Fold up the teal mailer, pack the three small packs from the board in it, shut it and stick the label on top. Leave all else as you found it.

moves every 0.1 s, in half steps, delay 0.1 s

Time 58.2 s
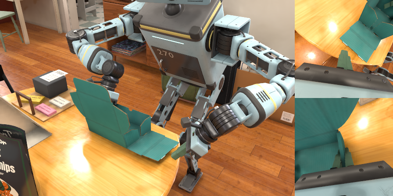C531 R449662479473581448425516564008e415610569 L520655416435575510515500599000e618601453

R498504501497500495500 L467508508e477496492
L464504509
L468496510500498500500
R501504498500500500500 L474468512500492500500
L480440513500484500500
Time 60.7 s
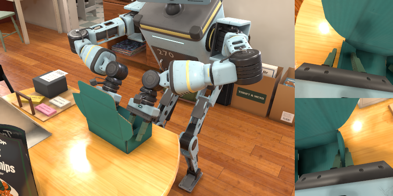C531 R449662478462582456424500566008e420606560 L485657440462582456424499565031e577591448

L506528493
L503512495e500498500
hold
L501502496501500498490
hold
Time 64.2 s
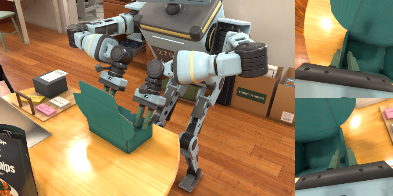C531 R457648485466587466424496565022e421598558 L493647448472588461424505564023e580581449

hold
R500502500500498500478 L500500500500500500477
hold
hold
hold
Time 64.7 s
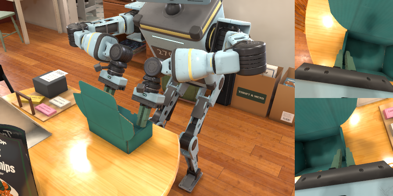C531 R457648485466588467424495565000e421598558 L493646448473588462424505565000e579581449

R500502500 L498502499
R499512498 L499512498
R499524498 L499524498
R499530498 L499532498
R499530498 L500532500
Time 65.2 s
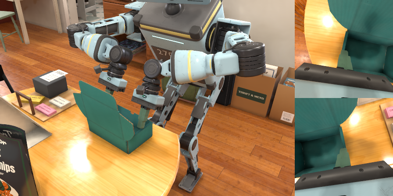C531 R456650485466588467424495565000e421599558 L493648448473588461424505565000e579582449

R499532498 L500534500
L500534500503500497500
hold
hold
hold
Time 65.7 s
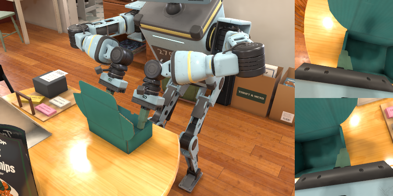C531 R457650485465587465424495565000e421600558 L493649448472587460424505565000e579583448

hold
hold
R498532499 L501536498
R498534499 L501538498
hold
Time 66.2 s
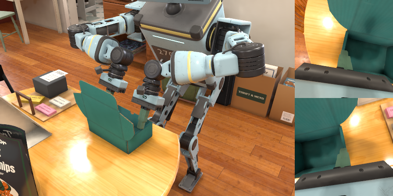C531 R457651485465587465424495565000e421600558 L493649448472587459424505565000e579583448

R498534499505500497500
hold
hold
hold
hold
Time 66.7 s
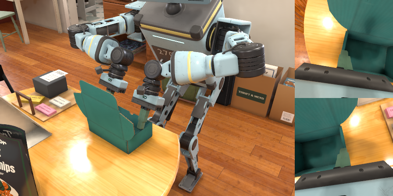C531 R457651485465587465424495565000e421600558 L493649448472587459424505565000e579583448

hold
R498510499 L501514498
R498486501505502497515 L501490496
R492462516502510494500 L506464491505510497500
R484446535500520492531 L514444487502520501500e541470503
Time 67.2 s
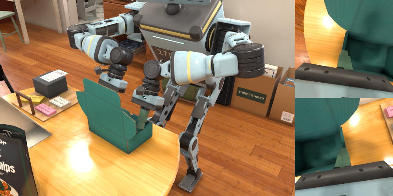C531 R456649485466588468425495566013e420598559 L492647447473588462425505565000e581582448

R478462550501528490500e476480535 L523460485502528501500
R472484557499534487528 L524482481502534499500
R468492558500536485500 L525494478504536499500
R466496557502536486517 L525496478504536499500
R465494547501536490500 L527494478502536499500
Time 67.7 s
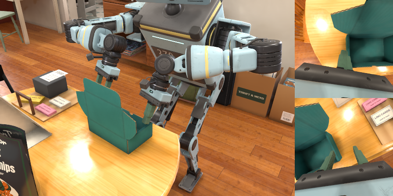C531 R449641499468592476447503585064e413596570 L499640442464589473446504584000e595580449

R463496538502538492503 L527494478502536499500
R459500529502538492500 L527494478504536499500
R455502521503538495500e489486524 L527494478504538499500
R453502514503538495500e493474517 L526494480502538501500
R452500508503538497500e494482513 L528494481502536501500
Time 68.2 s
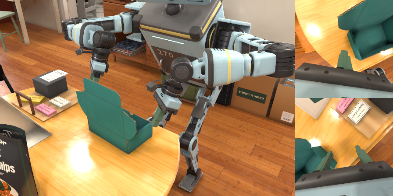C531 R438641508468594489480504598071e410594577 L506637436458590489478502598000e606584450

R452502508503538497500e498494508 L528494481504536499500e521504506
R452502508503538497500e498488508 L528492479504536499500
R450502508504538499500e498480508 L528492479502538499500
R452502508504536501500e499488504 L528496481502534499500
R452504508503536503500e499498502 L516496488502522501500
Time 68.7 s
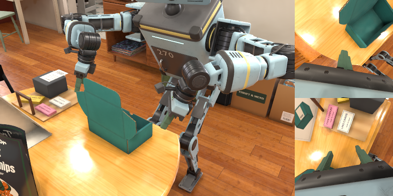C531 R424641510469595504516501599071e410591579 L514636431458591505512500599000e611586451

R450504509503538503500e502484499 L505498497
R452506510503538503500e503482497
R452504508503538505500e503486497
R452506508503538505500
R455502505503534505500
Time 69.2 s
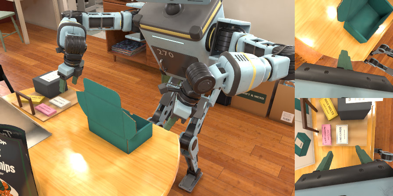C531 R411642512469593518550500587071e411588578 L516635430458590508518500598000e611585451

R474506505501522502500
R491502502
hold
hold
hold
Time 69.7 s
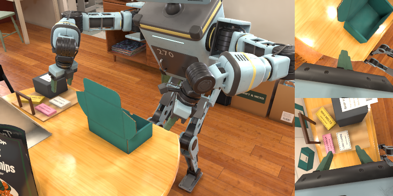C531 R406643513470593522561500579071e411589577 L516635430458590508518500598000e611585451

R485538510
R470576521
R469584523
R476568519500500500500
R482556514
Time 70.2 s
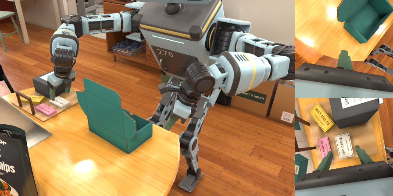C531 R400658517470593523561500579071e409596581 L515635430458590508518500598000e611585451

R484546512
R490526508
R498508501
hold
R502500501500500500460
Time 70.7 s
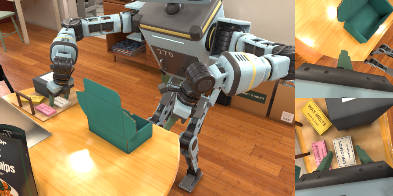C531 R398665518470593522561500579071e409599582 L516635430458590508518500598000e611585451

R500500500500500500460
R500500500500500500460
R500500500500500500460
R500500500500500500490
R500500500500500500490
R500500500500500500490
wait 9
R506460500
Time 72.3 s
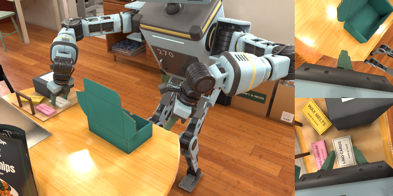C531 R398665519470593523561500579054e409599582 L516635430458590508518500598000e611585451

R513420497
R520402495499490498500e499450504
R526410495499478496500
R534432490499470496500
R542458489499464496500
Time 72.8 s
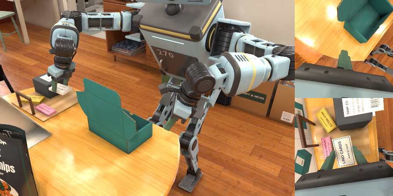C531 R404643517470594517549500587054e408589584 L516635430458590508518500598000e611586451

R549482488499462496500
R553494489499462498500
R555498488499462498500
R557498486499462498500
R557500488499464498500
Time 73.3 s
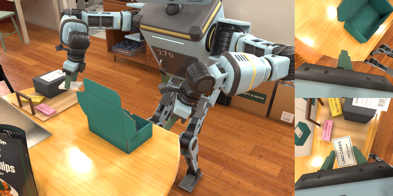C531 R419640514468595505515500599054e409588584 L516635430458590508518500598000e611586451

R557500488499464498500
R557500488499462498500e506490487
R557498488498462499500e506492487
R557498488498462499500e506494485
R558500484499462498500e507498481
